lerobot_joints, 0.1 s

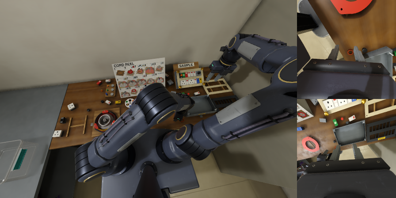R joints 41 11 13 89 -21 72 -13, 381 -470 1116, 0 0 -100, -17 -98 0, 40. L joints -72 73 -10 82 3 45 125, 252 -252 894, 0 0 -100, 87 -50 0, 48. Torso joints 591. Base. Camera 38 -14 1587, 49 -8 -87, -16 -99 0
{"right_j1.pos": 40.6, "right_j2.pos": 10.7, "right_j3.pos": 13.1, "right_j4.pos": 89.5, "right_j5.pos": -21.1, "right_j6.pos": 71.8, "right_j7.pos": -12.7, "right_grip.pos": 36, "left_j1.pos": -72.3, "left_j2.pos": 72.8, "left_j3.pos": -10.3, "left_j4.pos": 81.8, "left_j5.pos": 3.4, "left_j6.pos": 44.5, "left_j7.pos": 124.8, "left_grip.pos": 43, "t1.pos": 590.5, "forward.pos": 0.0, "left.pos": 0.0, "turn_left.pos": 0.0}

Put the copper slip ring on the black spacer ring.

{"right_j1.pos": 40.6, "right_j2.pos": 10.7, "right_j3.pos": 13.1, "right_j4.pos": 89.5, "right_j5.pos": -21.1, "right_j6.pos": 71.7, "right_j7.pos": -12.7, "right_grip.pos": 36, "left_j1.pos": -73.8, "left_j2.pos": 78.7, "left_j3.pos": -9.5, "left_j4.pos": 70.6, "left_j5.pos": 3.2, "left_j6.pos": 49.8, "left_j7.pos": 127.9, "left_grip.pos": 43, "t1.pos": 591.4, "forward.pos": 0.0, "left.pos": 0.0, "turn_left.pos": 0.0}
